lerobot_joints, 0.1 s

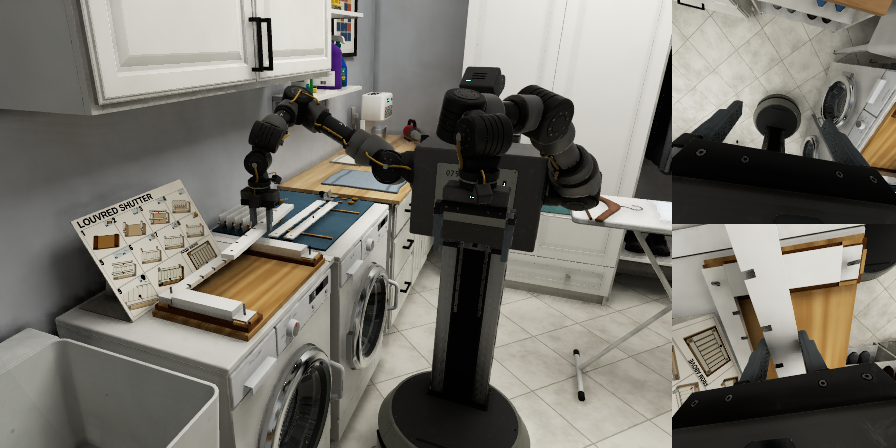R joints 17 118 -27 117 -70 20 103, 282 -606 153, 0 -1 -100, -13 99 -1, 39. L joints 132 -16 -146 46 -76 74 139, 605 60 335, 0 0 -100, 0 -100 0, 110. Torso joints 692. Base. Camera 1423 151 692, -85 -38 -37, -40 91 0
{"right_j1.pos": 16.7, "right_j2.pos": 118.5, "right_j3.pos": -26.8, "right_j4.pos": 117.0, "right_j5.pos": -70.4, "right_j6.pos": 20.2, "right_j7.pos": 102.5, "right_grip.pos": 36, "left_j1.pos": 132.3, "left_j2.pos": -15.9, "left_j3.pos": -146.0, "left_j4.pos": 46.0, "left_j5.pos": -75.7, "left_j6.pos": 74.4, "left_j7.pos": 139.2, "left_grip.pos": 100, "t1.pos": 692.1, "forward.pos": 0.0, "left.pos": 0.0, "turn_left.pos": 0.0}

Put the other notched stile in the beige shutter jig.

{"right_j1.pos": -1.4, "right_j2.pos": 117.4, "right_j3.pos": -7.2, "right_j4.pos": 114.9, "right_j5.pos": -69.9, "right_j6.pos": 20.8, "right_j7.pos": 112.1, "right_grip.pos": 28, "left_j1.pos": 132.4, "left_j2.pos": -15.9, "left_j3.pos": -146.3, "left_j4.pos": 46.0, "left_j5.pos": -75.6, "left_j6.pos": 74.7, "left_j7.pos": 139.1, "left_grip.pos": 100, "t1.pos": 691.2, "forward.pos": -0.1, "left.pos": 0.0, "turn_left.pos": 0.0}
